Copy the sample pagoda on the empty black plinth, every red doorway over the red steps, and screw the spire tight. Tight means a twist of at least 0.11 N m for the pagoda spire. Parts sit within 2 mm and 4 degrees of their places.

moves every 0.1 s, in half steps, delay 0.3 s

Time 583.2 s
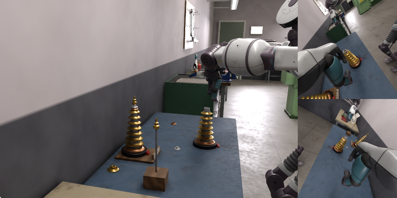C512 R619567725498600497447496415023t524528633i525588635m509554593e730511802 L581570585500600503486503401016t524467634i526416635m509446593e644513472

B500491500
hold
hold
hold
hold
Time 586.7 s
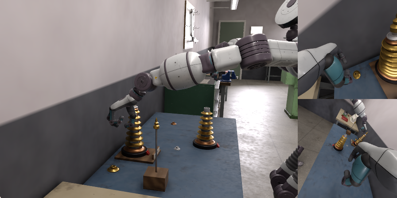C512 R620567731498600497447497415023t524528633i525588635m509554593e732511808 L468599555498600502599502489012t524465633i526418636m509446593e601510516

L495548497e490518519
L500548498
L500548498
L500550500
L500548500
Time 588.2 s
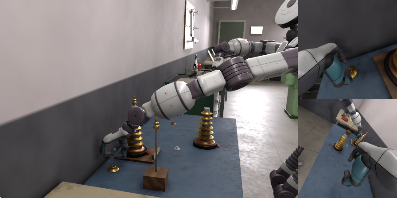C512 R620567731498600497447496415023t524528633i525588635m509554593e732511808 L460637552497600500600503500012t524465633i526418636m509446593e590534535

hold
hold
L500504500
L500508498
L500516498
L498520499
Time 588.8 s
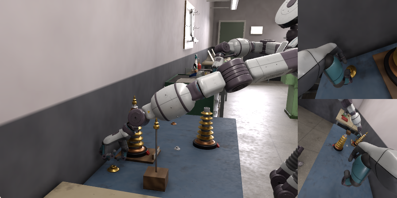C512 R620567731498600497447496415023t524528633i525588635m509554593e732511808 L460637552497600500600503500012t524465633i526418636m509446593e590535536

L498524499
L497524497
L498522499
L498518500
L500518500
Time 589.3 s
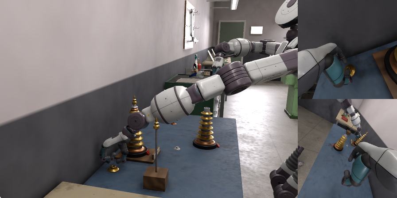C512 R620567731498600497447496415023t524528633i525588635m509554593e732511808 L460642552497600500600503500012t524465633i526418636m509446593e590540538

L500514500
L500510500
L502512500
hold
hold
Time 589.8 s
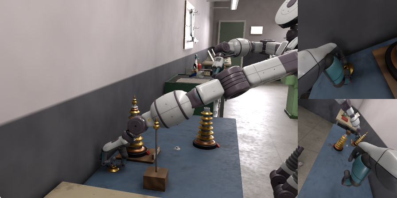C512 R620567731498600497447496415023t524528633i525588635m509554593e732511808 L460646552497600500600503500012t524465633i526418635m509446593e590543540

L502504500t500497501i500504500
L501496498t500495501i500505500
L501496498
Lt500501500i500500499
Lt500500498i500502498m500500498
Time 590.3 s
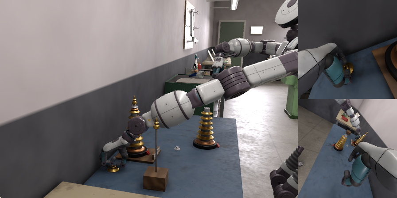C512 R621568731498600497447496415023t524528633i525588635m509554593e732511808 L460646552496600500600504500012t524464633i526418635m509446593e590543540

Li500502499m500500497
Lt500497499i500503500m500500497
Lt500497499i500503499m500500497
Lt501496499i501504499m500500496
Lt501495498i501505498m500500496
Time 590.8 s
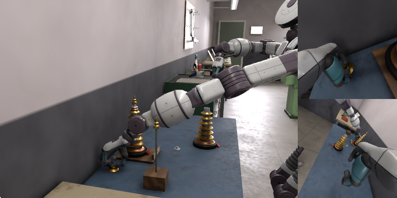C512 R620567731498600497447496415023t524528633i525588635m509554593e732511808 L460645552497600500600503500007t524462632i526422634m509446591e590542539

Li501506498m500500496
Lt501494498m500500496
L500500500t501493498i501507497m500500496
L500494500m500500496
L498484500
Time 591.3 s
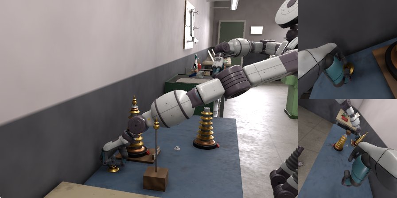C512 R620567731498600497447496415023t524528633i525588635m509554593e732511808 L460645552497600500600503500007t524461632i527423635m509446585e590542539

L498464500i501508497m500499498e498466490
L500448500t501491496i502509496m500499498
L500434500
L502432500t501489496i502509496m500499499
L500426500t501488495i501510495
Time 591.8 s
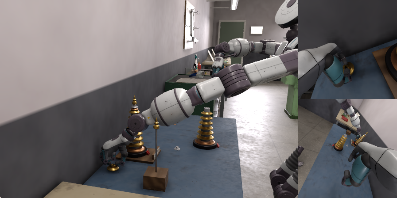C512 R620567731498600497447496415023t524528633i525588635m509554593e732510808 L460640552496600500600504500007t524461633i526423635m509445580e590536537

L500426500t501487495i501512495e505448478
L500426500t501487494i502513494m500500501
L499424502t501486494
L502428500t502485493m500501502
L505430503i503514493
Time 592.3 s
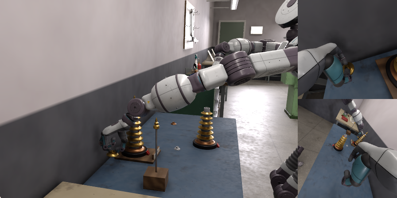C512 R620567731498600497447496415023t524528633i525588635m509554593e732511808 L460624551496600500600504500007t524461634i526423636m509444578e592526531

L517438512500506500500
L536446524500512500500t502484492i502515492
L560456539500520500500e536472442
L580466551500526498500t502483491i502516491m500499499
L594476560501530498500
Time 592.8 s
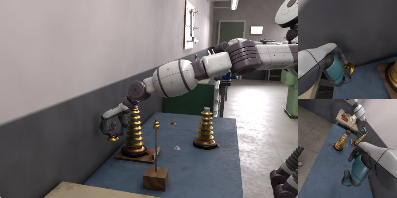C512 R620567731498600497447496415023t524528633i525588635m509554593e732511808 L461606553496600500600504499006t524461634i528424636m509445580e595515525

L599478565501532498500
L602480567501534498500e544490449
L602480569501534498500e541488456
L602480569501534498500e538494460
L602482567501534498500e535498465
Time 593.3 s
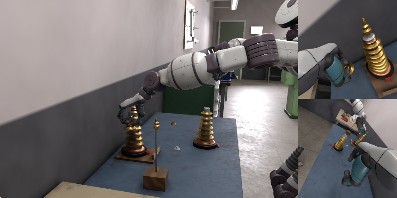C512 R620567731498600497447496415023t524528633i525588635m509554593e732511808 L485597568496600500596504473007t524461634i527423636m509444580e609508506

L602480567503534497500e532496470
L602482567503534497500e531496472
L602484567501534496500e522500480
L602482567501534496500e522500480
L600478569501534498500e517498486
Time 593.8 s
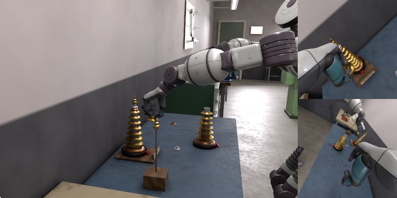C512 R620567731498600497447496415023t524528633i525588635m509554593e732511808 L509592584496600501585504448007t524461634i527423636m509444580e617507498

L602484567501534498500e514500489
L600480567501534498500e510496491
L602480567501534496500e502496500
L602480569501534496500e500494500
L600482567501534498500e495494505
